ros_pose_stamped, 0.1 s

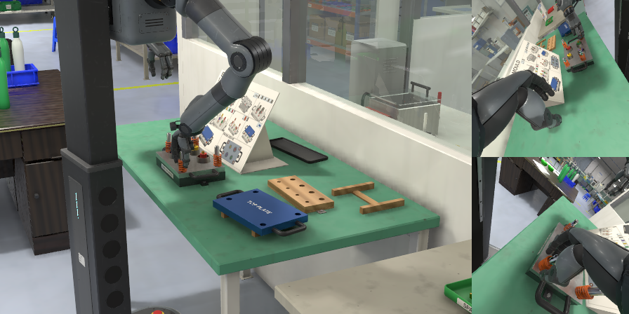R 168 -61 82, -1 1 -100, 12 99 1, 37, tips 18 20 124, 26 73 124, 6 73 125, -13 41 60. L 358 423 254, -1 1 -100, -25 97 1, 43, tips 17 -17 124, 26 -76 125, 6 -76 125, -13 -40 66. Base. Camera -883 -1887 828, 54 78 -33, 82 -57 -1
right_pose: {position: {x: 0.1680, y: -0.0610, z: 0.0821}, orientation: {x: -0.061, y: -0.998, z: -0.005, w: 0.007}}
right_gripper: {position: 0.0369}
right_thumb: {thumb_x: 0.0175, thumb_y: 0.0197, thumb_z: 0.1237}
right_index: {index_x: 0.0259, index_y: 0.0728, index_z: 0.1243}
right_middle: {middle_x: 0.0056, middle_y: 0.0735, middle_z: 0.1248}
right_ring: {ring_x: -0.0133, ring_y: 0.0410, ring_z: 0.0596}
left_pose: {position: {x: 0.3581, y: 0.4226, z: 0.2535}, orientation: {x: 0.126, y: -0.992, z: -0.007, w: 0.005}}
left_gripper: {position: 0.0428}
left_thumb: {thumb_x: 0.0172, thumb_y: -0.0170, thumb_z: 0.1236}
left_index: {index_x: 0.0262, index_y: -0.0761, index_z: 0.1245}
left_middle: {middle_x: 0.0056, middle_y: -0.0764, middle_z: 0.1247}
left_ring: {ring_x: -0.0131, ring_y: -0.0403, ring_z: 0.0664}
base: {forward: 0.0000, left: 0.0000, turn_left: 0.000}

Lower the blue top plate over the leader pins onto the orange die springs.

right_gripper: {position: 0.0423}
right_thumb: {thumb_x: 0.0168, thumb_y: 0.0171, thumb_z: 0.1237}
right_index: {index_x: 0.0263, index_y: 0.0759, index_z: 0.1243}
right_middle: {middle_x: 0.0056, middle_y: 0.0765, middle_z: 0.1248}
right_ring: {ring_x: -0.0133, ring_y: 0.0400, ring_z: 0.0656}
left_pose: {position: {x: 0.3582, y: 0.4228, z: 0.2535}, orientation: {x: 0.126, y: -0.992, z: -0.007, w: 0.005}}
left_gripper: {position: 0.0432}
left_thumb: {thumb_x: 0.0173, thumb_y: -0.0168, thumb_z: 0.1234}
left_index: {index_x: 0.0263, index_y: -0.0759, index_z: 0.1249}
left_middle: {middle_x: 0.0056, middle_y: -0.0762, middle_z: 0.1246}
left_ring: {ring_x: -0.0133, ring_y: -0.0403, ring_z: 0.0661}
